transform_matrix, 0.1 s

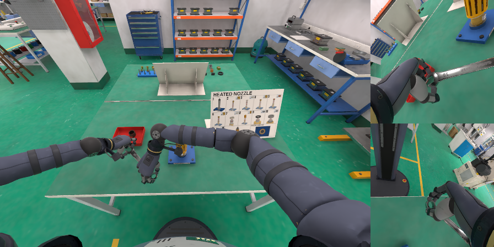R 345 142 86, 0 0 -100, -85 53 0, 19, tips 15 28 124, 25 61 125, 6 64 125, -10 43 56, -22 42 51. L 482 293 71, 3 -1 -100, -89 45 -4, 24, tips 15 -20 107, 17 -73 107, 7 -45 63, -10 -42 56, -22 -42 51. Base. Head 0 48. Camera 129 0 681, 67 0 -74, 0 -100 0
right matrix: -0.527 -0.850 -0.003 0.345 -0.850 0.527 0.000 0.142 0.002 0.003 -1.000 0.086; gripper: 0.019; thumb: 0.015 0.028 0.124; index: 0.025 0.061 0.125; middle: 0.006 0.064 0.125; ring: -0.010 0.043 0.056; little: -0.022 0.042 0.051
left matrix: -0.446 -0.894 0.035 0.482 -0.895 0.446 -0.014 0.293 -0.003 -0.037 -0.999 0.071; gripper: 0.024; thumb: 0.015 -0.020 0.107; index: 0.017 -0.073 0.107; middle: 0.007 -0.045 0.063; ring: -0.010 -0.042 0.056; little: -0.022 -0.042 0.051
base: 0.000 0.000 0.000
head: 0.001 0.837

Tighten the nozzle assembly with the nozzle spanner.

right matrix: -0.527 -0.850 -0.005 0.346 -0.850 0.527 -0.003 0.142 0.005 0.003 -1.000 0.126; gripper: 0.004; thumb: 0.018 0.053 0.115; index: 0.022 0.049 0.121; middle: 0.006 0.051 0.119
left matrix: -0.448 -0.893 0.033 0.482 -0.894 0.448 -0.014 0.293 -0.002 -0.036 -0.999 0.111; gripper: 0.009; thumb: 0.017 -0.035 0.102; index: 0.019 -0.060 0.102; little: -0.022 -0.042 0.050
